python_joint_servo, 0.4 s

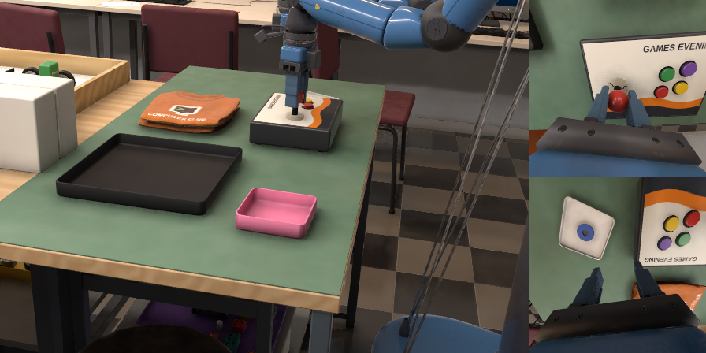R joints 10 15 93 0 -108 -10, 515 -292 128, 0 0 -100, 0 100 0, 56. L joints -33 22 77 0 -99 -170, 491 -52 99, 0 0 -100, -40 -92 0, 33. Torso joints 818. Base. Camera 501 1420 528, 3 -92 -39, -100 -5 5
right.servo_j([0.175, 0.255, 1.625, 0.000, -1.880, -0.175])
right.gripper.move(0.056)
left.servo_j([-0.578, 0.383, 1.345, -0.003, -1.724, -2.970])
left.gripper.move(0.033)
torso.move(0.818)
base.move(0.000, 0.000, 0.000)

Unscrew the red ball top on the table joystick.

right.servo_j([0.175, 0.255, 1.626, 0.000, -1.880, -0.175])
left.servo_j([-0.578, 0.384, 1.345, 0.000, -1.728, -2.882])
left.gripper.move(0.000)
